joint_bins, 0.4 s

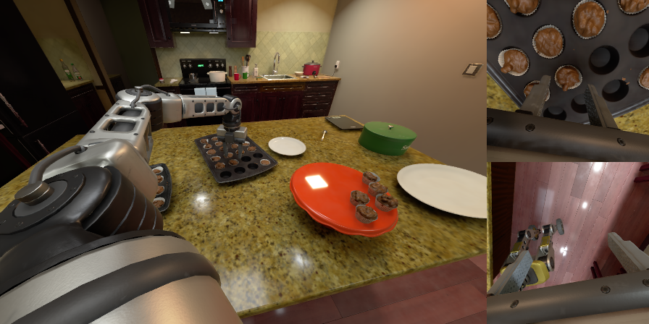R joints 10 136 15 98 140 -104 17, 300 -356 396, 0 0 -100, 0 -100 0, 110. L joints 102 71 -113 69 -82 80 32, 444 537 65, 0 0 -100, 58 -81 0, 50. Torso joints 465. Base. Head 49 35. Camera 97 66 440, 53 62 -58, 76 -65 0

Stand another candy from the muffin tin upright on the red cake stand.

128 128 128 128 128 128 128 255 126 123 109 125 138 109 126 116 128 128 128 128 128 128
